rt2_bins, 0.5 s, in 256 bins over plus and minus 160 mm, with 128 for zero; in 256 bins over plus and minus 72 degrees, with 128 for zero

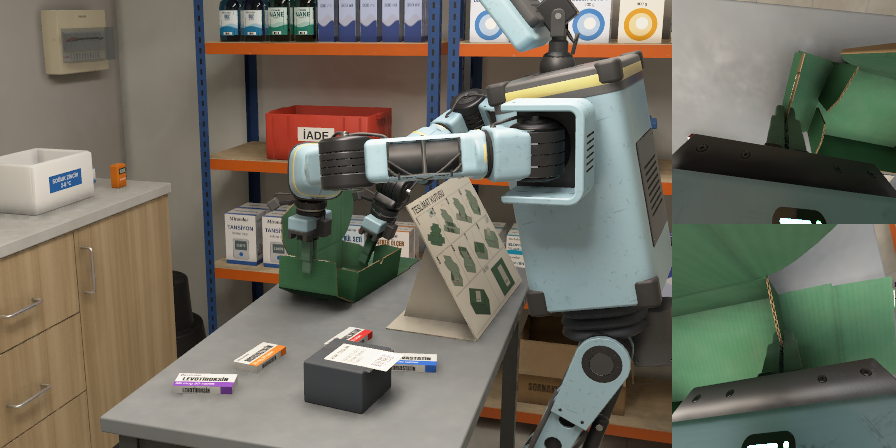R 525 -136 38, 37 0 -93, 0 -100 -1, 2. L 524 171 97, 5 1 -100, -4 -100 -1, 2. Base. Camera -324 1773 641, 43 -87 -24, -90 -44 -1

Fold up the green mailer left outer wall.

0 128 128 128 128 128 128 255 126 72 153 158 126 129 254 128 128 128
